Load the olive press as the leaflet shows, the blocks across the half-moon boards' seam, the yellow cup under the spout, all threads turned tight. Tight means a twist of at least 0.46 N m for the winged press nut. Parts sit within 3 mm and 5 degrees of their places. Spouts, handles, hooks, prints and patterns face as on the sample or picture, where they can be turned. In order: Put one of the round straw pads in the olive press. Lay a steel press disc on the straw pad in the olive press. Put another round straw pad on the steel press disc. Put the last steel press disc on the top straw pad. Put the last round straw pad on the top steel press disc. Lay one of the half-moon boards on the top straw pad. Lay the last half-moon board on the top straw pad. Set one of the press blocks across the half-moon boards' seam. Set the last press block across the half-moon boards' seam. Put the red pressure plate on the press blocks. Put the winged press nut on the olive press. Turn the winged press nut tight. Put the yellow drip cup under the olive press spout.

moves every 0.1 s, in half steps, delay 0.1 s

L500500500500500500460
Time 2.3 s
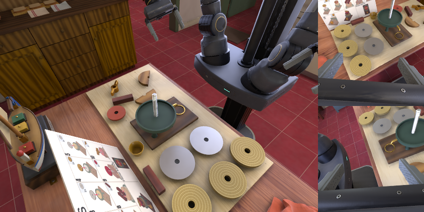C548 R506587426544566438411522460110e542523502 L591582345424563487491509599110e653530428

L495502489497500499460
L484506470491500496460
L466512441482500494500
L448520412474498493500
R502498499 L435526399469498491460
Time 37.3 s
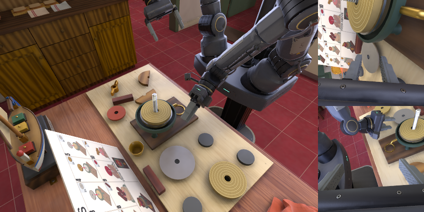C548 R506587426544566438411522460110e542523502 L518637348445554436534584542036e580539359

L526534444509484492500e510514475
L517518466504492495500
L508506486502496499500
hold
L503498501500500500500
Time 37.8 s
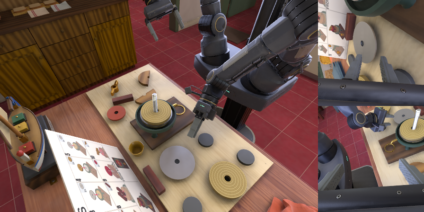C548 R506587426544566438411522460110e543523502 L522644338455560434533580550036e583542353

hold
L500500500
L497504495
L493508488
L487518480
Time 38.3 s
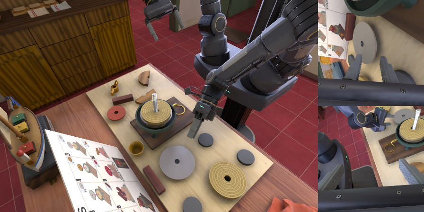C548 R506587426544566438411522460110e543523502 L522644337455560434534580550036e582542353

L480526472
L478526469
L479522471
L486516478
L490510485
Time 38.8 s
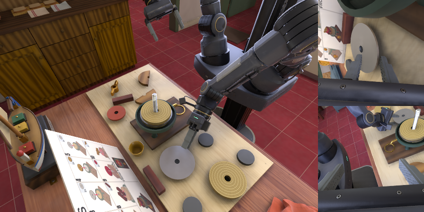C548 R506587426544566438411522460110e543523502 L516651329455560434534580550036e578548349

L495502492
L496500493500500500465
L500500496
hold
hold
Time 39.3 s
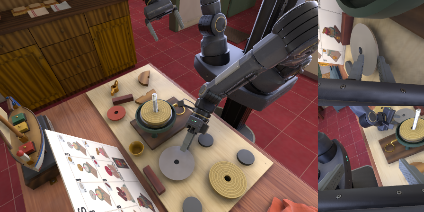C548 R506587426544566438411522460110e543523502 L515652327456561434534579550020e578549348

hold
hold
hold
hold
L505494504
L506482506
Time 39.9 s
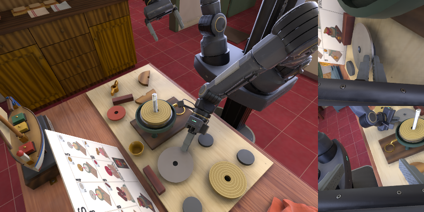C548 R506587426544566438411522460110e543523502 L515651327455560433533580549007e578549348

L502464503507500496500
L499450498512500493500
L493442485519500486500
L487440475526500481500
L480446468531500478500e545484489
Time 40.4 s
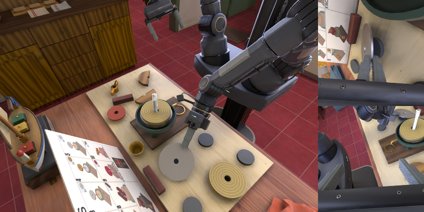C548 R506587426544566438411522460110e543523502 L515642326459567439538574556005e586541352

L477456467533500477500e530510465
L476462461538500474500e514530454
L474470458541502472500
L471476457541502472500
L471482457540500473500
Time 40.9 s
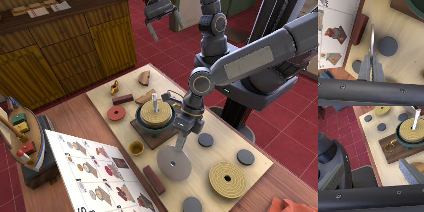C548 R506587426544566438411522460110e543523502 L508630316477591465551542575004e592544344

L477488467532500480500
L485494479520502487510
L494496490510502494509
hold
hold
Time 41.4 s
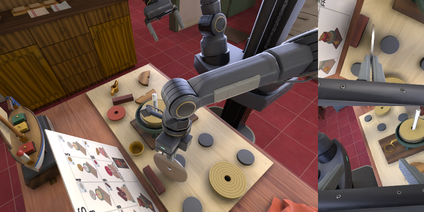C548 R506587426544566438411522460110e543523503 L502627309493599490556512582004e581558338

hold
L502506499
L502516499
L502522499
L499522498
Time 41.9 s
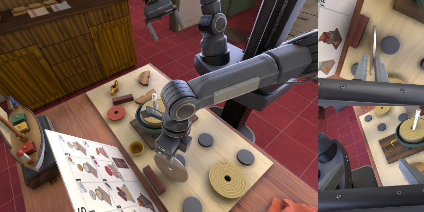C548 R506587426544566438411522460110e543523502 L502629308493599490556512582013e581559338

L500516500
L503506501500500500487
L503500501
hold
hold
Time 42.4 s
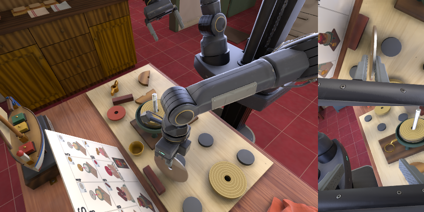C548 R506587426544566438411522460110e543523502 L502632308493599490556512582013e580560337

hold
hold
hold
hold
L500490500497500502500
L500480500493500507500
